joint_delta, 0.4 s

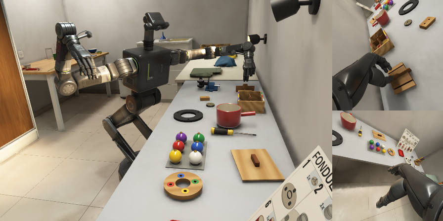R joints 130 108 -55 107 101 -115 2, 224 -535 1082, 0 0 -100, 100 0 0, 96, tips 15 -12 123, 21 106 124, 4 106 125, -13 107 122, -28 104 102. L joints 90 76 -69 74 117 -82 -62, 498 470 880, 0 0 -100, -49 87 0, 15, tips 15 -32 125, 24 -62 126, 6 -62 125, -10 -40 66, -22 -39 60. Torso joints 169. Base. Camera 1262 -1108 1316, -65 67 -35, 73 68 -5

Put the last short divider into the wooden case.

L459504494505509540475501t500500500i500500500m500500500l500500500 B500500500
